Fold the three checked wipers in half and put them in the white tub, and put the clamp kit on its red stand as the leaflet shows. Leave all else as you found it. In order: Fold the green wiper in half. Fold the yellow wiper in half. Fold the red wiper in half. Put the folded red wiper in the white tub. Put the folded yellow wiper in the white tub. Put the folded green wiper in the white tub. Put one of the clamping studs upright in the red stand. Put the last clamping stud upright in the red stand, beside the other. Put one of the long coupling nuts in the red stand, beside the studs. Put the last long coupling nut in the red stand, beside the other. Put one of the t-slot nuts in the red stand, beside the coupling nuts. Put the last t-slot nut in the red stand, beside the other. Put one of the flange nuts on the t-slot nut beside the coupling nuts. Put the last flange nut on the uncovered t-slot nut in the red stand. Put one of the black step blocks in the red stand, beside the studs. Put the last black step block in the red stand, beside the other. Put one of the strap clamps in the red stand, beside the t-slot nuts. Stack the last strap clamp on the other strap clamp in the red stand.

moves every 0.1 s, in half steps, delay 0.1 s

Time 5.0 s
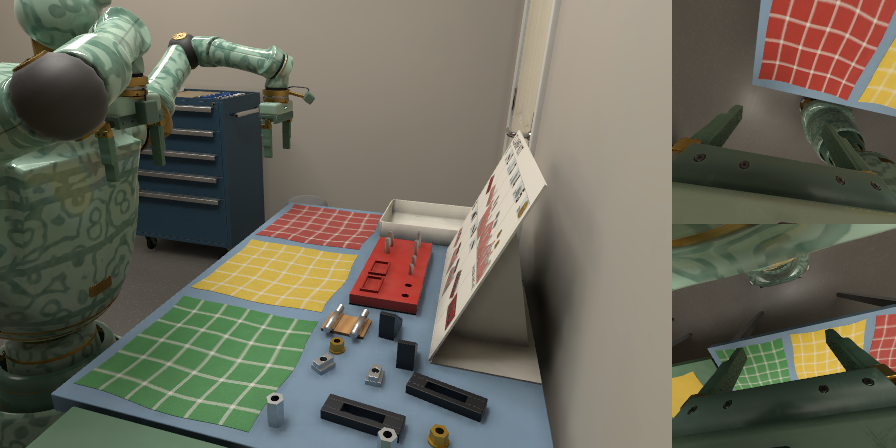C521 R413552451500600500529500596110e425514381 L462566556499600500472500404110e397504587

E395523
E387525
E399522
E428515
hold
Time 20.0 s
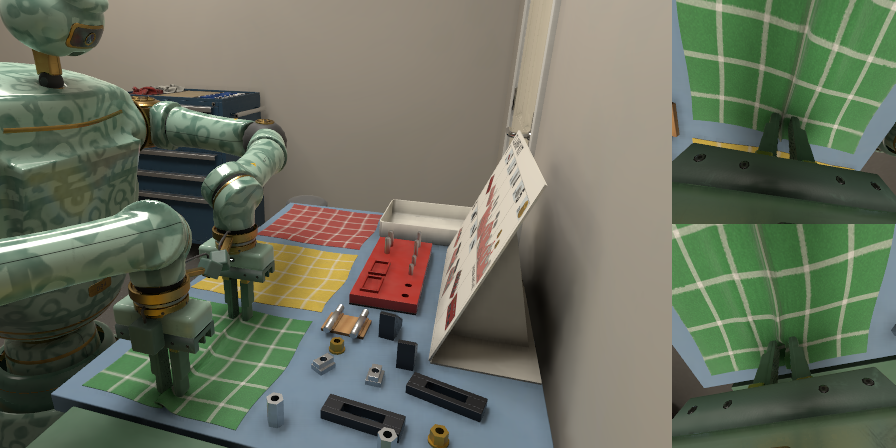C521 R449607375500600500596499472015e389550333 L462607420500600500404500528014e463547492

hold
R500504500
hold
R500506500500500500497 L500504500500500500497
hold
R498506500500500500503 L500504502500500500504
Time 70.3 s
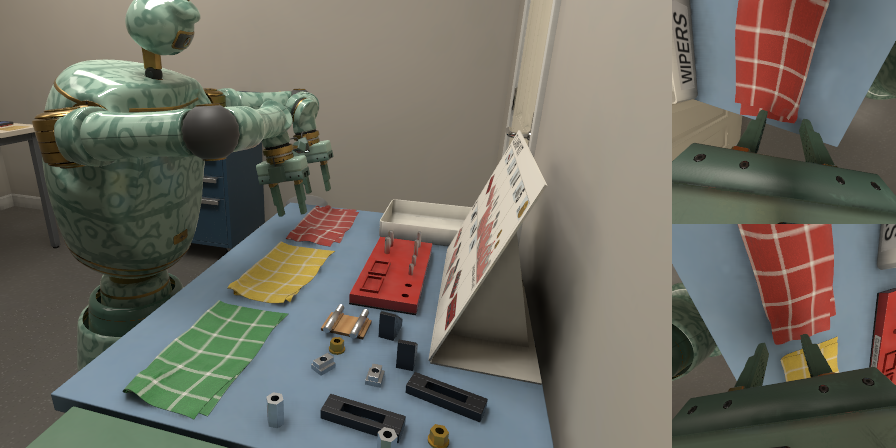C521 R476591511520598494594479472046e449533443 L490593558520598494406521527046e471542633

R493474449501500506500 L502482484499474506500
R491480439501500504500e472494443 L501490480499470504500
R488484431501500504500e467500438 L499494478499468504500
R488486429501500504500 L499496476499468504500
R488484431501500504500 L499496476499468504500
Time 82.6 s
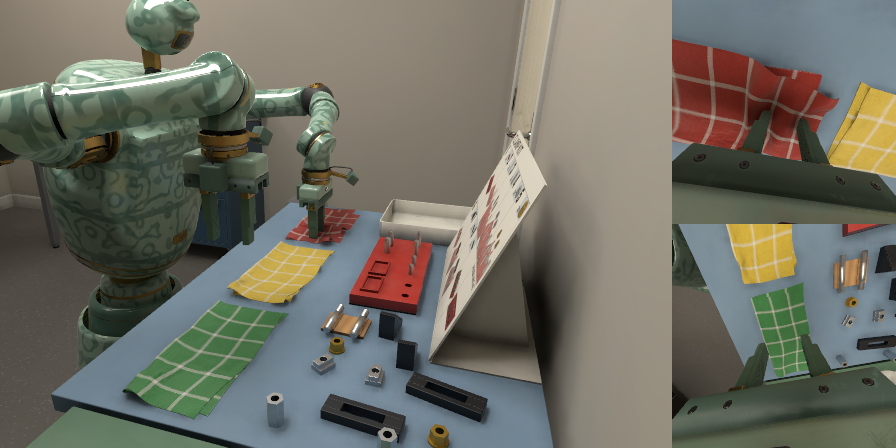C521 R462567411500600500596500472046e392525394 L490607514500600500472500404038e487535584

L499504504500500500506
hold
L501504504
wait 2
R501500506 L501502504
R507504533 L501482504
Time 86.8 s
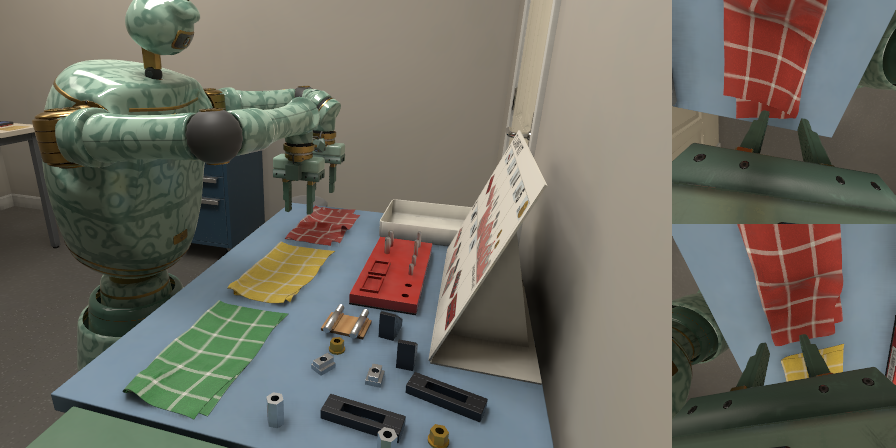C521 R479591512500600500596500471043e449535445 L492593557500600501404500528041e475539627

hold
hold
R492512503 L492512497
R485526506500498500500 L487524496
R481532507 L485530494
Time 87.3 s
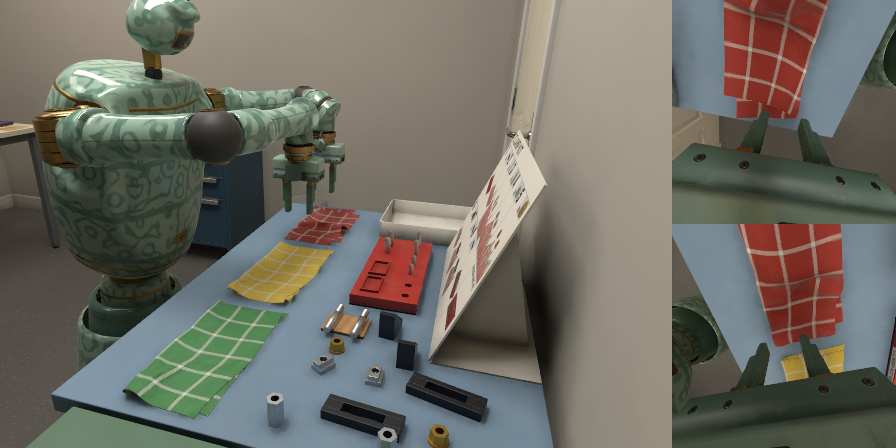C521 R479592512500600500596500471043e449536445 L492594557500600501404500528041e475540627

R480530505 L487530494
R482530504 L487528494
R484530504 L487528494
R488528504e500526500 L491528495
R492526501 L494526499
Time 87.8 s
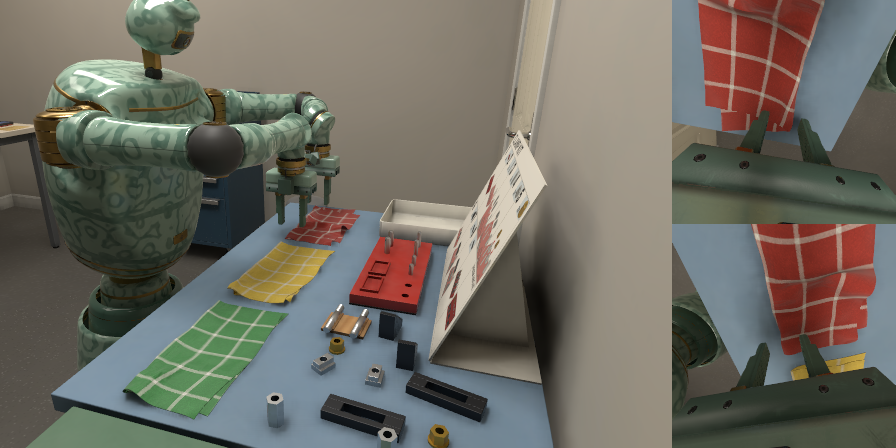C521 R475601514500600500596500472043e450541445 L488602555500600501404500528041e476544626

R496516501 L498516500498500498500
hold
hold
hold
hold
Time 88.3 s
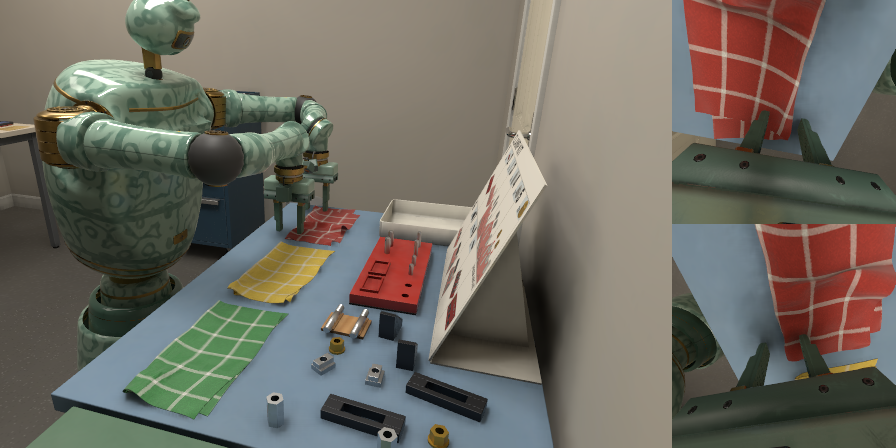C521 R474604514500600500596500472043e449545445 L488606555500600500404500528041e475546627

R500502500 L498500500
R500504500 L498502500
R498504500 L498506500
R498504500 L500506500
R500504500 L500504500
R500504500 L498504500
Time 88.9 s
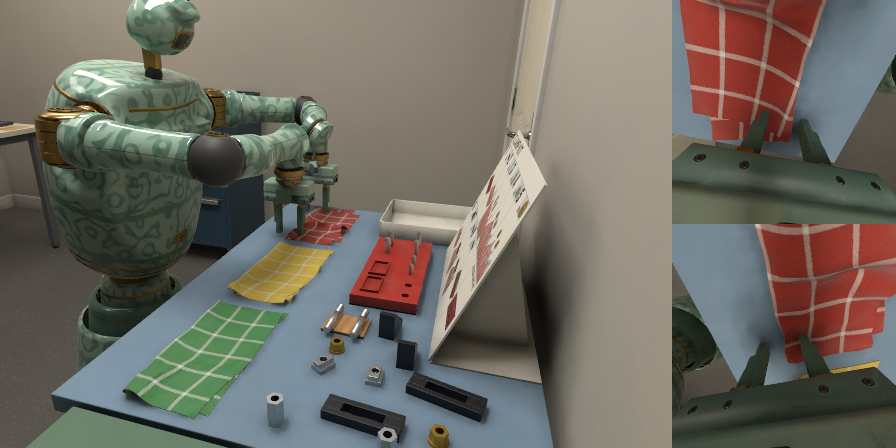C521 R474606514500600500596500472043e449545445 L488607555500600500404500528041e475547627

R498504500 L498504500
R498504500 L498504500
R498506500 L500506500
hold
hold
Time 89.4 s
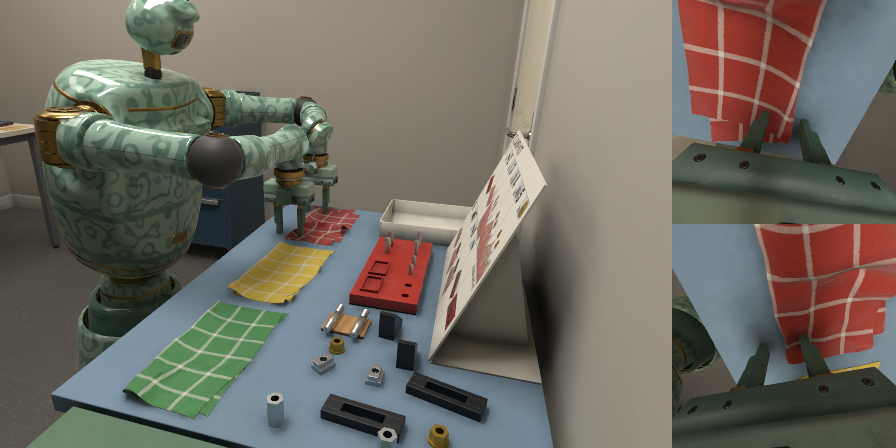C521 R474606514501600500596499472043e449546445 L488607555501600500404501528041e475548627

R500504500
L498504500
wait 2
R500504500500500502494 L498504500500500502495
R504504499
R508504497500500502493 L498504500500500502495
R508504497
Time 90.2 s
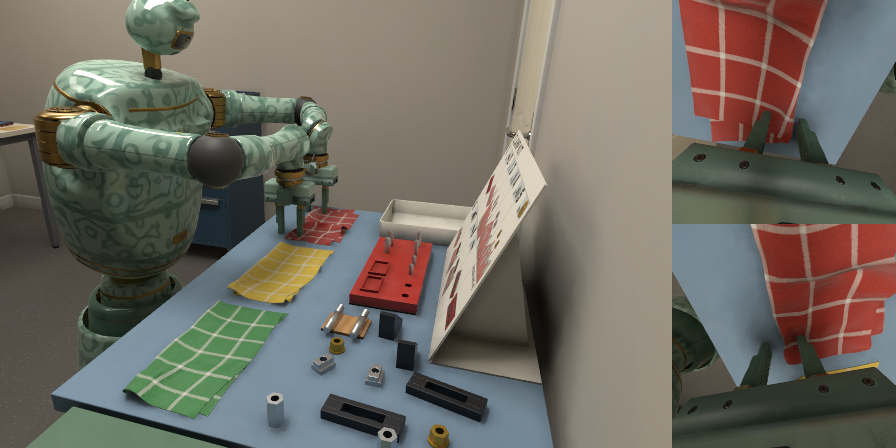C521 R474606514500600500596500472037e450545445 L488607555501600500404501528036e475548627

R508504497500500500496 L498504500500500502494
R510504497
R510502497500500500495 L496504501500500502495
R512502496
R512504496500500500494 L496504501500500502494
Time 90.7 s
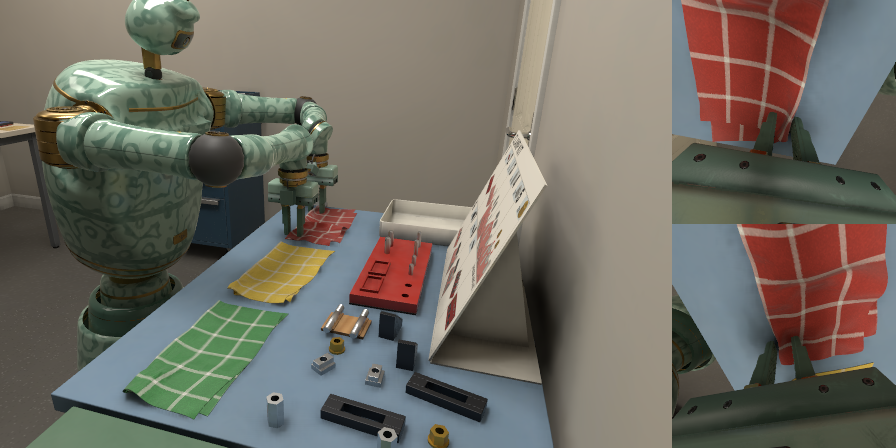C521 R476606513500600500596500472021e450545446 L488607555501600500404501528021e475548627

R512504496
R510502497500500500496 L498504500500500502495
R510504497
R512504496500500500494 L498504500500500502494
R517504494500500500494 L498504500500500502494
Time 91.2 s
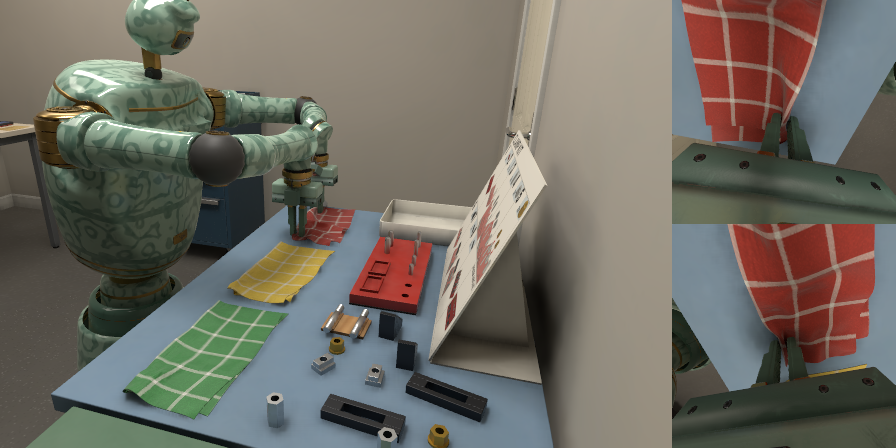C521 R479606513500600500596500472011e450545446 L488607555501600500404501528011e475548626

R517504494
hold
hold
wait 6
R502490500 L500492500
R502478500500502498500 L502480500
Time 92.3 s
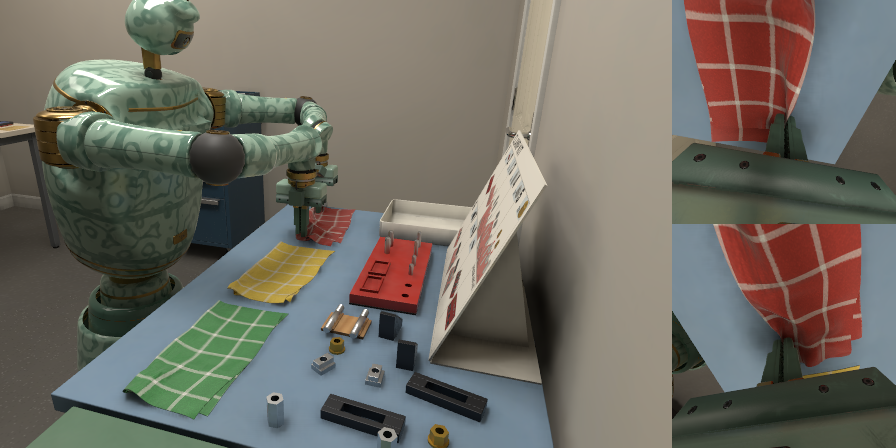C521 R481606512499600500596501473002e450545446 L488607555501600500404501528003e475548626

R498470500 L502470500
R496468501 L502466500
R498466500 L502466500
R500466498 L506466499500500502500
R502462498 L508464499
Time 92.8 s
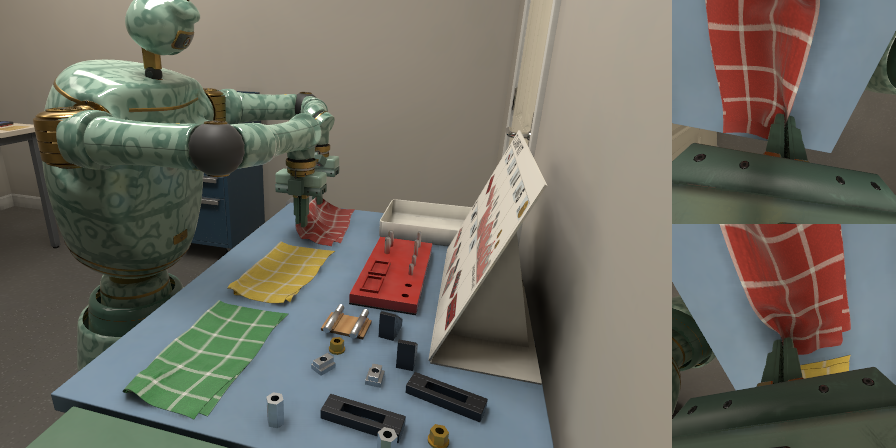C521 R481599512500600500596500472002e450540446 L489600555500600500404500528003e476543626

R504458497 L510458499
R504454499 L512454498
R504454497 L512454496
R504454497 L512454496
R506454497 L514454498
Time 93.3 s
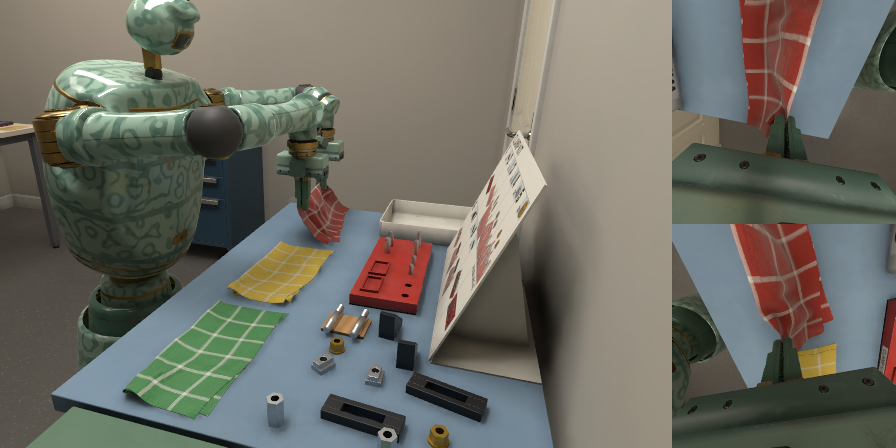C521 R482588512500600500596500472002e449533446 L492589554499600500404499528003e476537625

R506452497500500498500 L514452498
R504452497 L512454498
R504452497 L508454499
R502454498 L504454499
R502454498 L504452499
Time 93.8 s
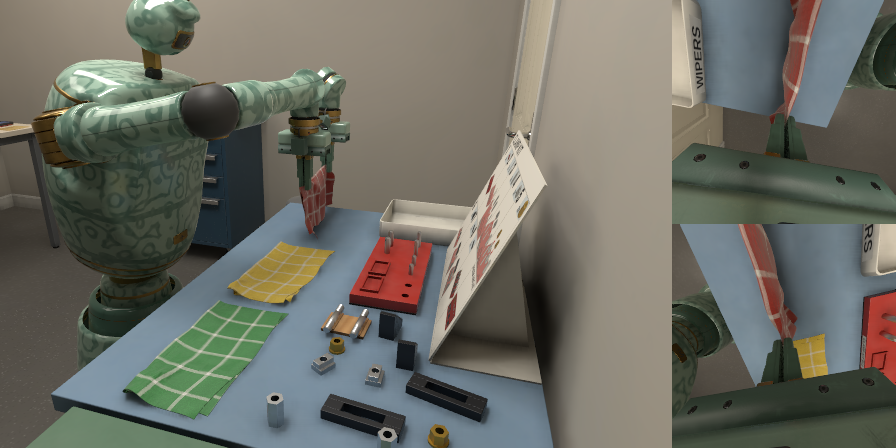C521 R483575511501600500596499472002e448524447 L495577554499600500404499528003e477530624

R500452500 L504452499
R500452500 L504454499
R502456498 L502458500
R500474498 L500472500
hold
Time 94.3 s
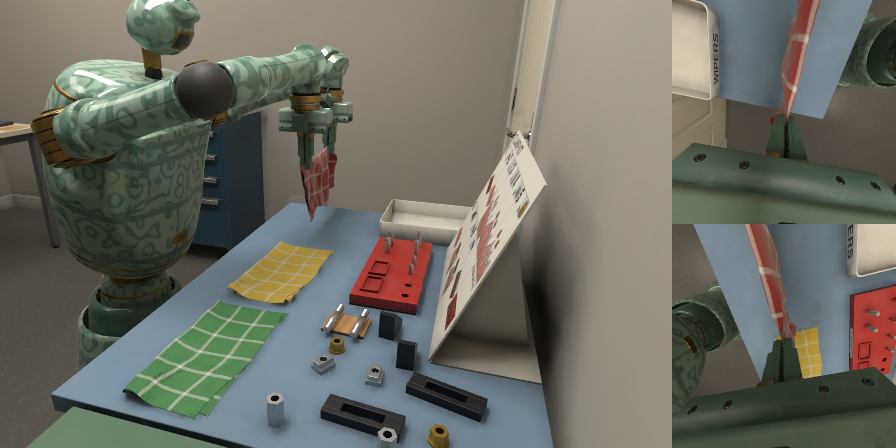C521 R484563510501600500596499472002e446516448 L497564554499600500404499528003e476523622

hold
hold
R498498500
hold
hold
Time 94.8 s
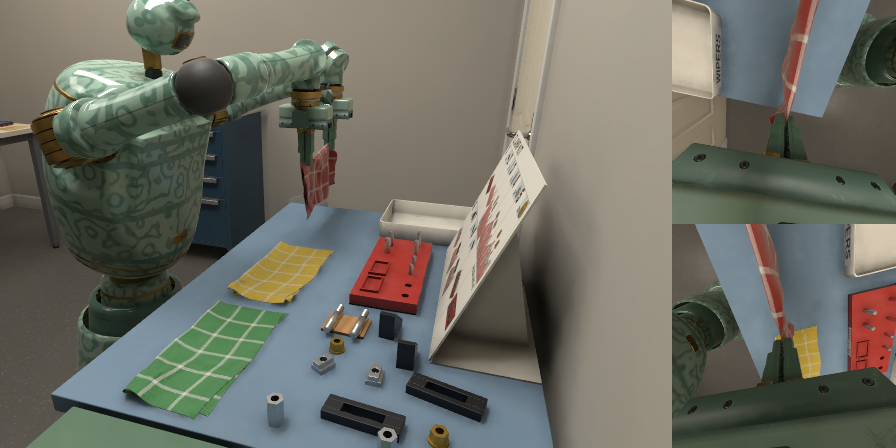C521 R484562510501600500596499472002e446516448 L497563554499600500404499528003e476522622

hold
hold
hold
hold
hold
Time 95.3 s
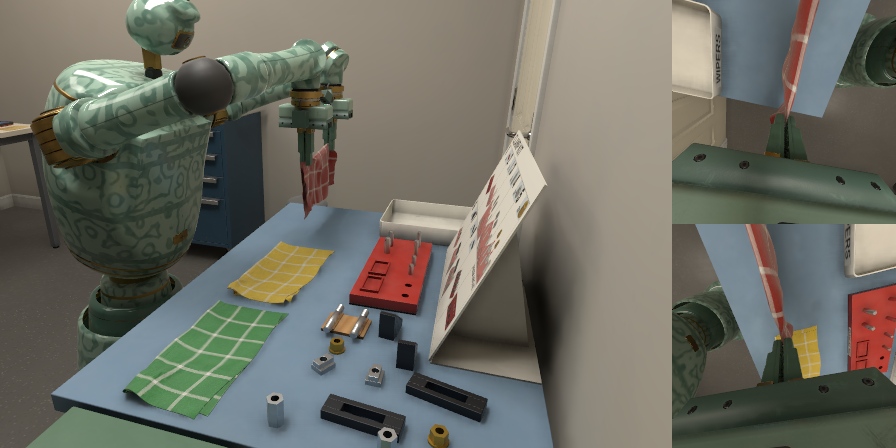C521 R484562510501600500596499472002e446516448 L497563554499600500404499528003e476522622

hold
hold
hold
hold
hold
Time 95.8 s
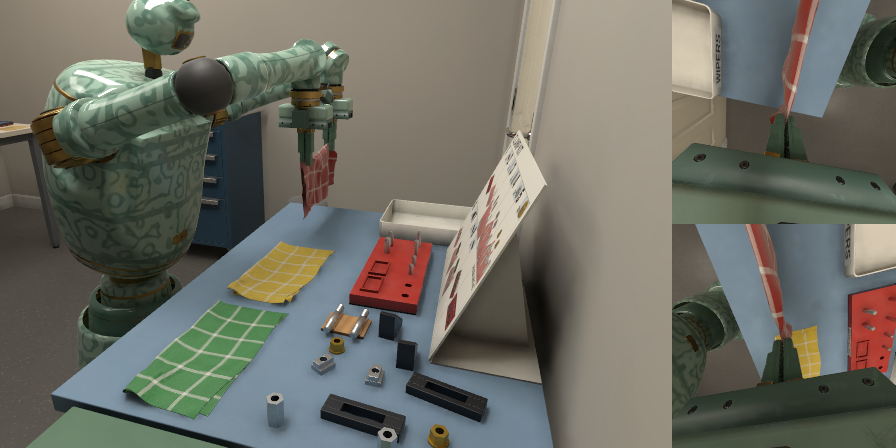C521 R484562510501600500596499472002e446516448 L497563554499600500404499528003e476522622

hold
hold
hold
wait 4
B500501499
B500504496
